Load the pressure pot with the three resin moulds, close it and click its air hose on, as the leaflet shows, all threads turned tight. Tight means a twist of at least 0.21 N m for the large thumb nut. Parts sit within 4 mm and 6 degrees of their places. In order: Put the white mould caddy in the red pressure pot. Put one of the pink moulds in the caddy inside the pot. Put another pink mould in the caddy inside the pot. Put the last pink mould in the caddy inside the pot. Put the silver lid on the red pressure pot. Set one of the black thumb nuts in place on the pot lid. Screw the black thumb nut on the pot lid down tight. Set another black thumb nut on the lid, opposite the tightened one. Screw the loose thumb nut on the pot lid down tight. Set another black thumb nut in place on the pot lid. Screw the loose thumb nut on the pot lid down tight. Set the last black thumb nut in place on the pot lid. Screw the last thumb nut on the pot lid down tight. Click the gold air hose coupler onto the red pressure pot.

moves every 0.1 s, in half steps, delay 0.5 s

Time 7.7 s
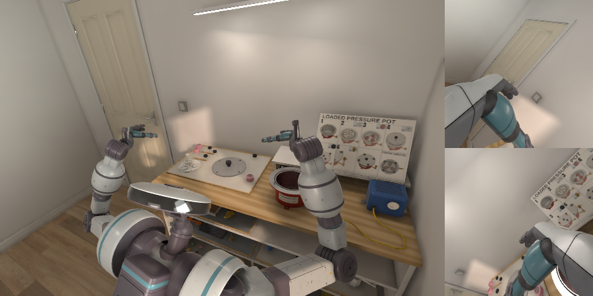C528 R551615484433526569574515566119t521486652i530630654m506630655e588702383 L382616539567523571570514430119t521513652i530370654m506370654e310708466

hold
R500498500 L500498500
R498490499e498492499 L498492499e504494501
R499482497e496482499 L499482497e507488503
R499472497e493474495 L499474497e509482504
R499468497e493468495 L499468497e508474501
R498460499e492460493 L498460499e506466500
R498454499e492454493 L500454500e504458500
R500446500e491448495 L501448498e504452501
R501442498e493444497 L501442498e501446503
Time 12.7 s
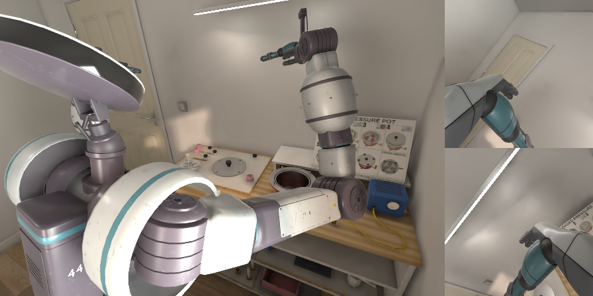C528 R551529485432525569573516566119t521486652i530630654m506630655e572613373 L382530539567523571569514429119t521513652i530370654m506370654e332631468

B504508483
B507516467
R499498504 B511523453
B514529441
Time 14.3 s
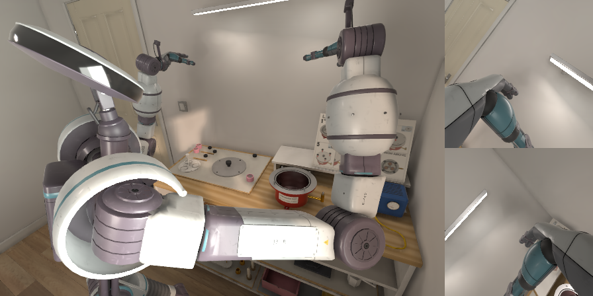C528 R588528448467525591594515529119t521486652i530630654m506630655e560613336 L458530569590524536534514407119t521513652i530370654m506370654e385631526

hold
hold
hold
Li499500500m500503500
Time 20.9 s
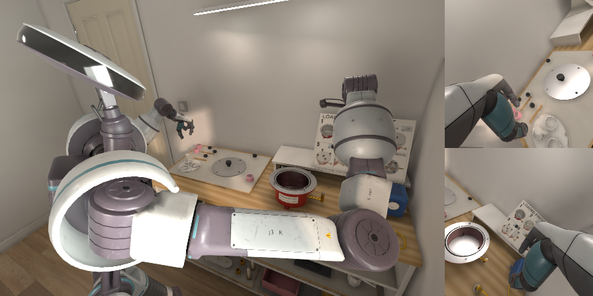C528 R610607443511599491536504593035t521520653i522596654m508554593e561605331 L429640568488598518425503434026t521474653i522410655m509446593e333649497

R505544498500484478500 L492522499507506505500
R505534498501488486500
R503516499501494492500 L500500500500500500500
hold
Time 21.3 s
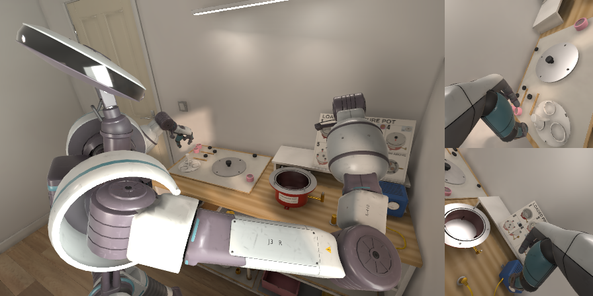C528 R612620443535593492519502598035t521520653i522596654m508554593e559613323 L423657568477590537416500446026t521474653i522410655m509446593e323652484

hold
hold
L500514511
L503528520
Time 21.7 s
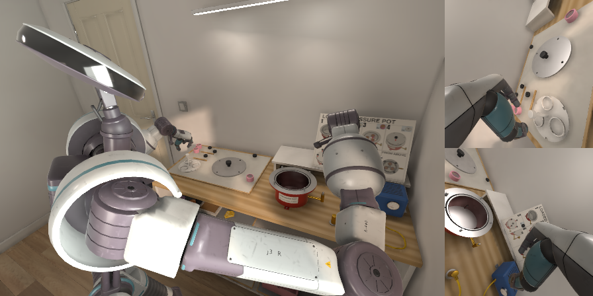C528 R614627442547588495510500599035t521520653i522596654m508554593e557617318 L422660568476588540414500448026t521474653i522410655m509446593e321653482

L506546530
L507554533
L504560529
L502556522
L501548513
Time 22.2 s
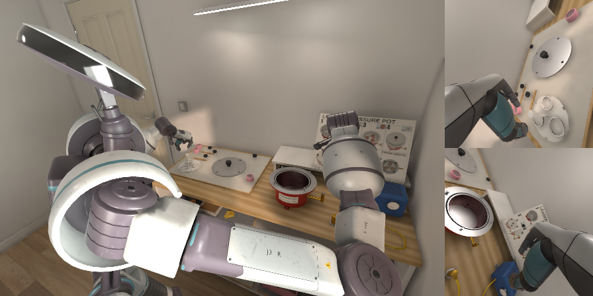C528 R614626443547588495510500599035t521520653i522596654m508554593e557617318 L422661569475588540415500448026t521474653i522410655m509446593e322653482

L502538505
L501522503
hold
hold
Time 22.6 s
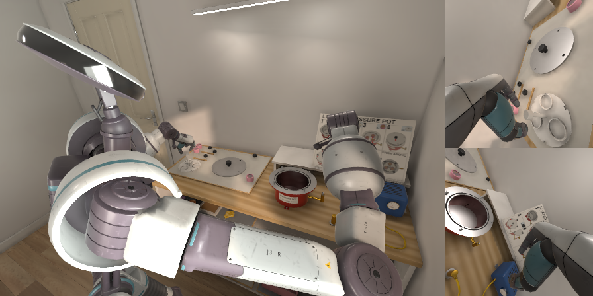C528 R614627443547588495511500599035t521520653i522596654m508554593e557617318 L423672575475588539415499448026t521474653i522410655m509446593e323655481

hold
hold
Lt500496500i500504500
Lt500495500i500505500
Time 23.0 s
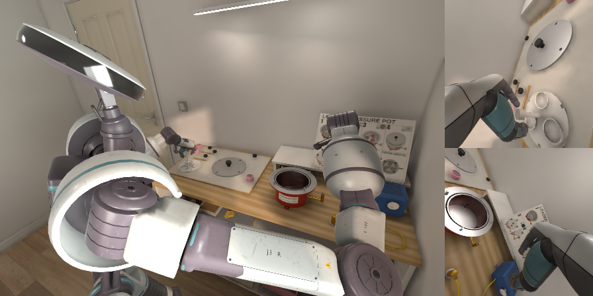C528 R614626443547588495511500599035t521520653i522596654m508554593e557617318 L423679576475588540415500448026t521474653i522410655m509446593e324656479

Lt500495500i500505500
Lt500496500i501505500
Lt500496500i501505500
Li501505500
Lt500496500i500505500
Lt500496500i500505500
Lt500496500i500505500
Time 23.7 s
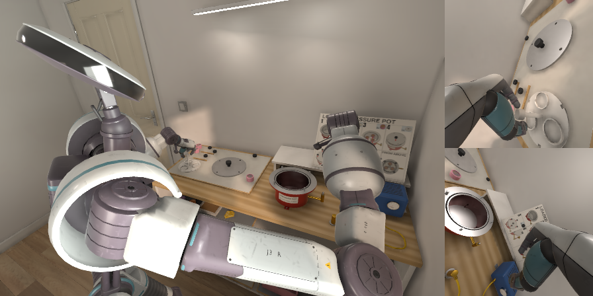C528 R614626443547588495511500599035t521520653i522596654m508554593e557617318 L423679576476588540415500448019t521469653i522414655m509446593e324657479

Lt500501500i500501500
Lt500493498i501508498m500500498
Lt501485496i502515495m500501496
Lt502479494i504520493
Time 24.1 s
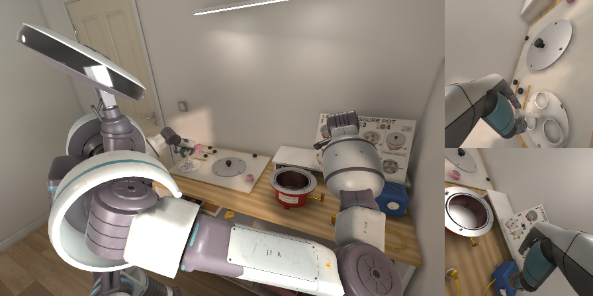C528 R614626443547588495511500599035t521520653i522596654m508554593e557617318 L423679576476588540415500448013t522466653i523420655m509446593e324657479

Lm500500496
L501490498t502479494i503520494m500500496
L503470497m500500496
L520454486500502500500i502520493m500500496
L548450471500506500500
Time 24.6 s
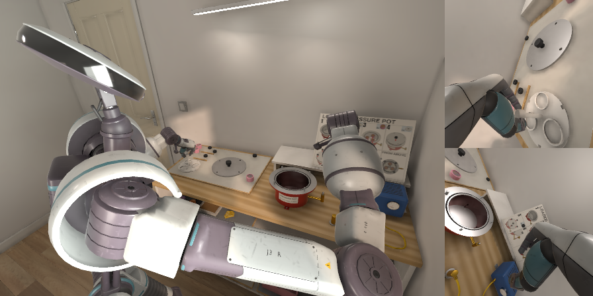C528 R614626443547588495511500599035t521520653i522596654m508554593e557617318 L423679576476588540415500448008t522463653i524423655m509446590e324657479

L571458455500510500500m500500496
L589466442500514500500
L597472439500516500500i503519493m500500496
L597476437500514500500
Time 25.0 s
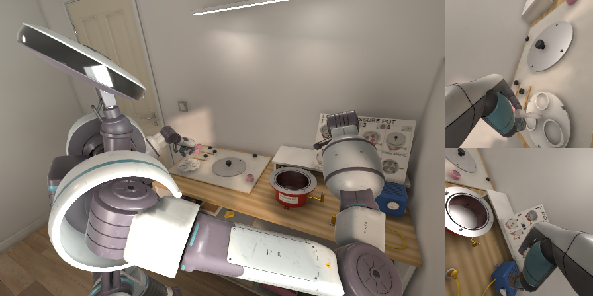C528 R614626443547588495511500599035t521520653i522596654m508554593e557617318 L424675576476588540415500448008t521463653i524424655m509446586e324656480

L597476437500514500500m500499498
L597476437498514499500
L597474437498516499500
L597476437499516497500
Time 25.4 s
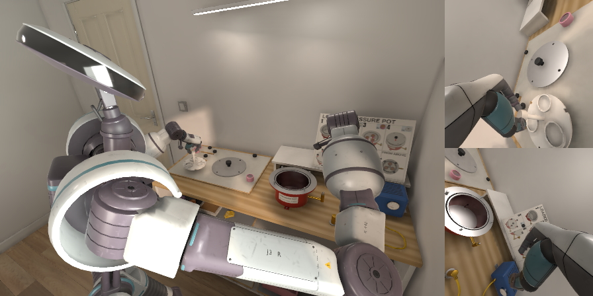C528 R614626443547588495511500599035t521520653i522596654m508554593e557617318 L441667565479588542410500456008t521463653i524424655m509446581e330654489

L597476437501516498500
L597474437498516499500
L597474437498514499500
L597476437498514499500e601520522
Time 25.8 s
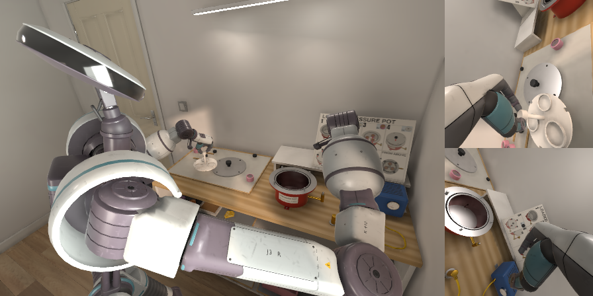C528 R614626443547588495511500599035t521520653i522596654m508554593e557617318 L458663554482588544407500463008t521463653i524424655m509445579e338653497

L598478435498516499500
L598474435498516499500
L597474437501514498500
L597476437501514498500
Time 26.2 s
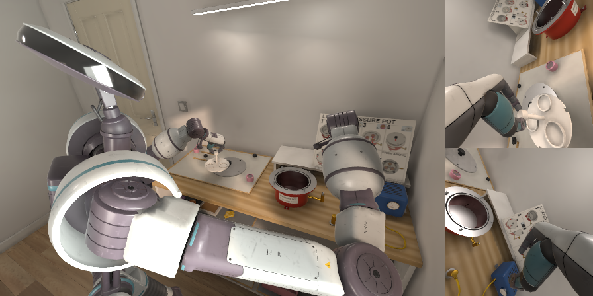C528 R614626443547588495511500599035t521520653i522596654m508554593e557617318 L481657540488588546403500475008t521463653i524424655m509445579e358653508

L597476437498516499500t503478494i503518494m500499500
L597474437498516499500
L596474436498516499500
L596476436501514498500
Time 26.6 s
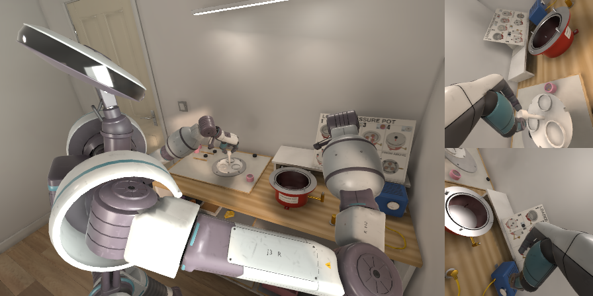C528 R614626443547588495511500599035t521520653i522596654m508554593e557617318 L500652527492588547401500484008t521463653i524424655m509445579e380657510

L596476436501514498500
L597476437501516498500
L597480437498516499500
L598484435498516499500
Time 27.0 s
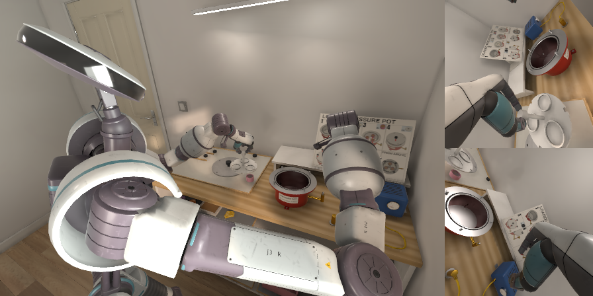C528 R614626443547588495511500599035t521520653i522596654m508554593e557617318 L518648516496588547400499493008t521463653i524424655m509444579e397658510

L596492434500514500500
L598496435501516498500
L596500436501516498500
L594502440499514497500
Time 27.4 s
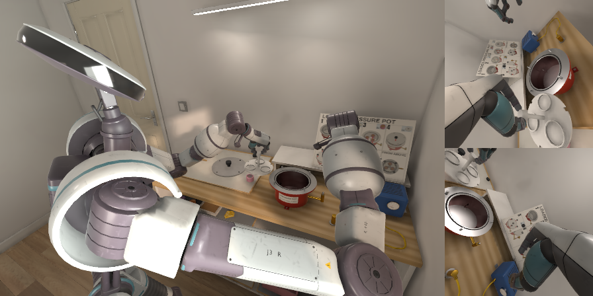C528 R614626443547588495511500599035t521520653i522596654m508554593e557617318 L540643502502588547400500505008t522463653i524424655m509444579e424657505

L580502448499512497500
L560502461499510497500
L535500475501506498500
hold
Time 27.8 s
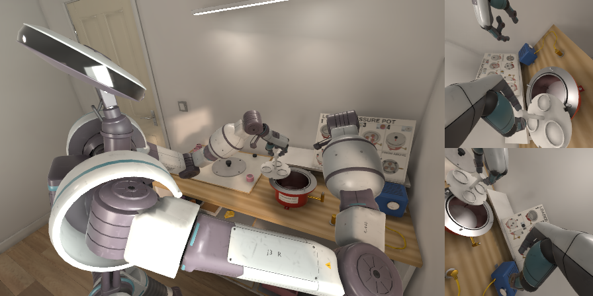C528 R614627443547588495511500599035t521520653i522596654m508554593e557617318 L560642489506588547401499515008t522463653i524424655m509444579e442655499

L503498499
hold
hold
hold
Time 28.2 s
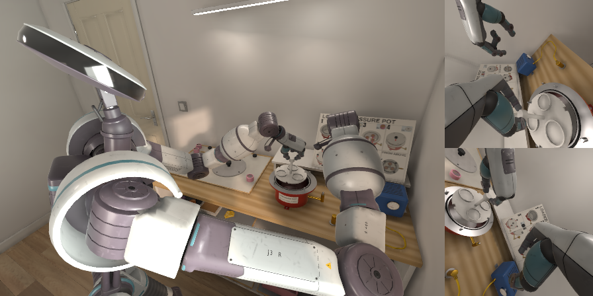C528 R614627442547588495511500599035t521520653i522596654m508554593e557617318 L574643480510588546402499522008t522463653i524424655m509444579e453653493

L499516504496502499500
L497530507493500495500
L497546507
L499550504497500497500
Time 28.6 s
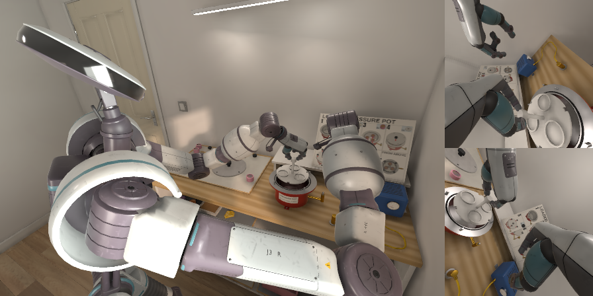C528 R614626443547588495511500599035t521520653i522596654m508554593e557617318 L574643480510588546402500522008t522463653i524424655m509444579e453653493

L499554502
L500556500
L500554500t504479493
L498552499
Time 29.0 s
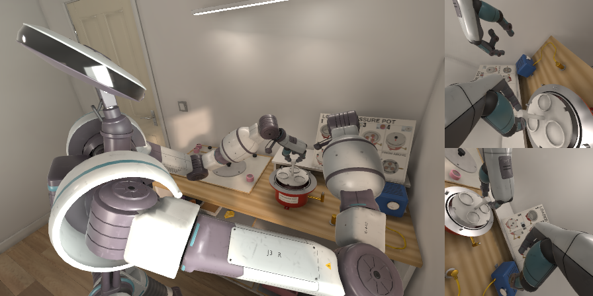C528 R614627443547588495511500599035t521520653i522596654m508554593e557617318 L574648481512589543402503522008t522463653i524424655m509444579e449656492

L498548499
L500540500
L501526498
hold
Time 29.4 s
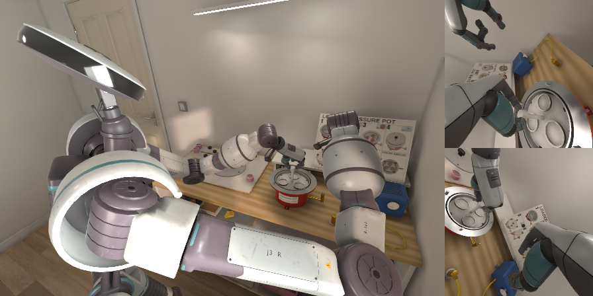C528 R614627443547588495511500599035t521520653i522596654m508554593e557617318 L574658481513589543403503522008t522463653i524424655m509444579e445659491

hold
hold
hold
L499498502
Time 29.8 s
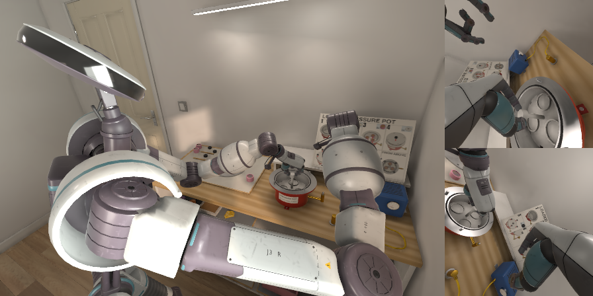C528 R614626443547588495511500599035t521520653i522596654m508554593e557617318 L574667481513589543403503522008t523463653i524424655m509444579e442663490

L497498501500498500500
L497500501
L498506499
L500510500
L500512500
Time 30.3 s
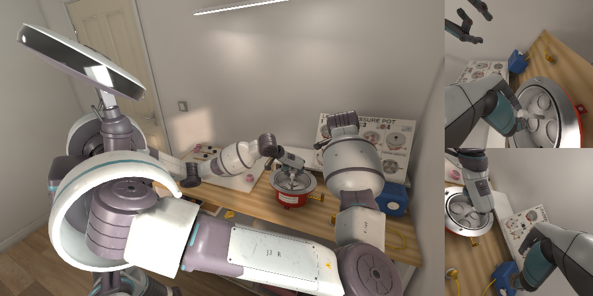C528 R614626443547588495511500599035t521520653i522596654m508554593e557617318 L574668481513589543403503522008t523463653i524424655m509444579e441663489

L500512500
L500512500
L500512500
L500510500t501479493
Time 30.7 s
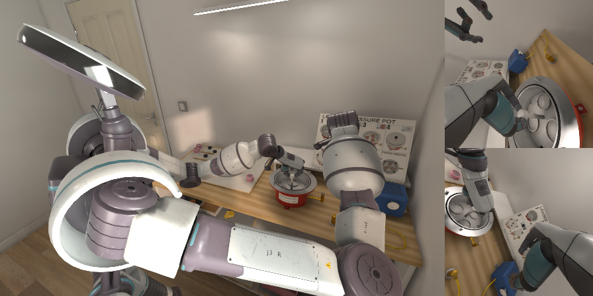C528 R614626443547588495511500599035t521520653i522596654m508554593e557617318 L574668481512589543402503522008t523463653i524424655m509444579e441664489

L500510500
L500512500
L500512500
L500512500
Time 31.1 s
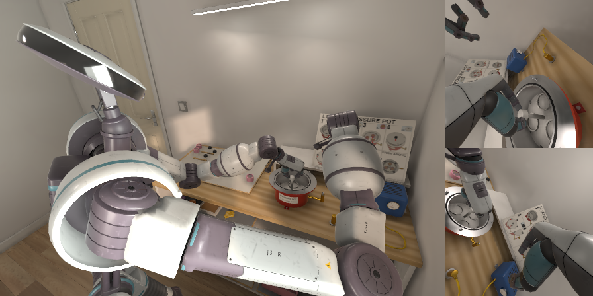C528 R614627443547588495511500599035t521520653i522596654m508554593e557617318 L574671482512589543402503522008t523463653i524424655m509444579e440664489

L500510500
L498512499
L498512499
L500512500
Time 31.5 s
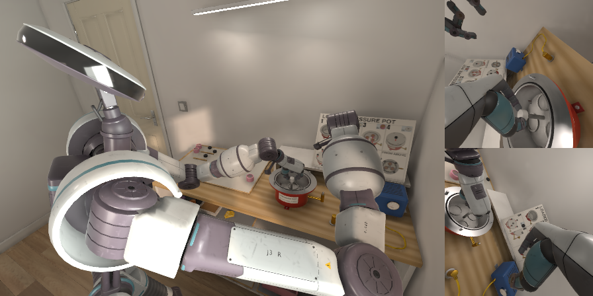C528 R614626443547588495511500599035t521520653i522596654m508554593e557617318 L574674482512589543402503522008t522463653i524424655m509444579e439665488

L500512500
L500512500
L498512499
L500498500
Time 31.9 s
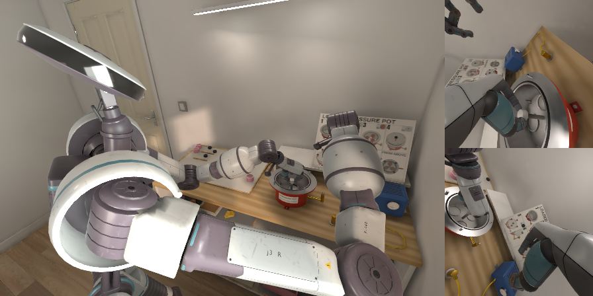C528 R614626443547588495511500599035t521520653i522596654m508554593e557617318 L574676482512589543402503522008t522463653i524424655m509444579e438666488

L500498500
hold
hold
hold
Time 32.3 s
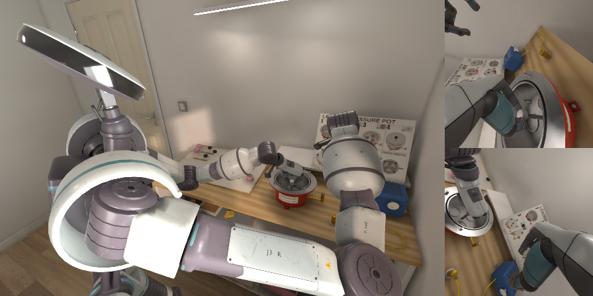C528 R614626442547588495511500599035t521520653i522596654m508554593e557617318 L574678481513589543402504522008t521462653i524423655m509444579e438667487

hold
Rt500497500i500503500 L500500500t502487496i502513496
Rt500496500i500505500 Lt500497499i500503499
Ri500504500 Lt500501500i500499500
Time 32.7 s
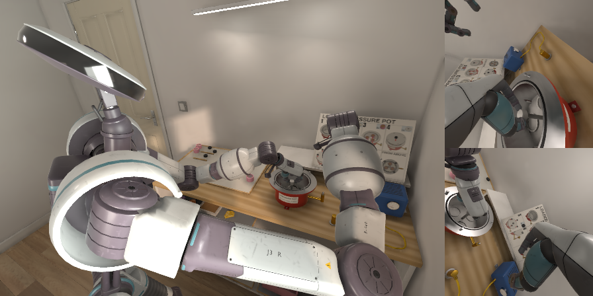C528 R614627443547588495511500599035t521520653i522596654m508554593e557617318 L574678482513589543402503522008t522462653i524423655m509444579e438667488

hold
Li500499500
Lt500501500i500499500
Lt500503500i499497500
Lt500508500i499491500m500502504
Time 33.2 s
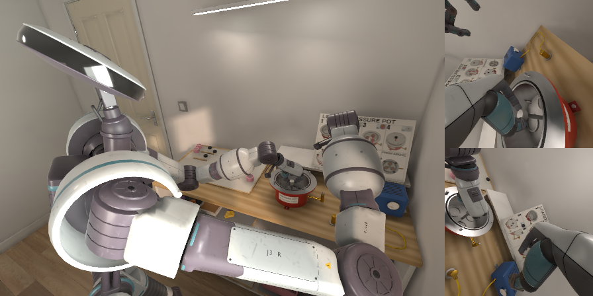C528 R614626443547588495511500599039t521517653i522599654m508554593e557617318 L574678481513589543402503522010t522464653i523423655m509444579e438667488

Lt500511500i499489500m500503506
Lt500507500m500502509
Lm500500508
Lm500499507
Lm500499505
hold
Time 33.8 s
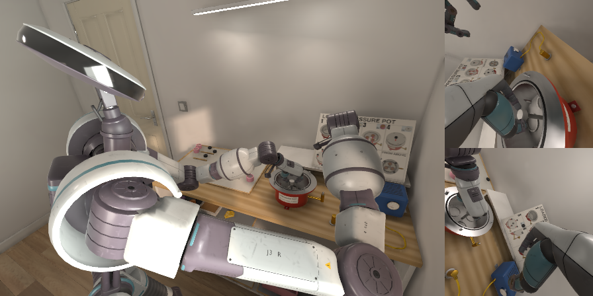C528 R614626443547588495511500599040t521516653i522600654m508554593e557617318 L574678482512589543402503522018t521469653i523416655m509446581e438667488

hold
hold
hold
hold
